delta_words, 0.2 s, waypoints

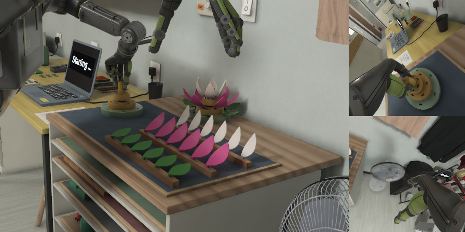R 32 107 710, 0 100 -1, 100 0 8, 96, tips 15 -12 123, 21 106 124, 4 106 125, -13 107 122, -28 104 102. L -171 384 1592, -1 100 0, 56 1 -83, 18, tips 15 -28 124, 23 -60 125, 5 -60 125, -10 -43 56, -22 -42 51. Base. Camera 493, 1 29 96, 100 -4 0

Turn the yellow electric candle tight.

R right 0 tipaway 0 L left 1 down 5 near 2 cw 23 close 14t503469488i498518493m500514494r500500500l501500500 B500500500
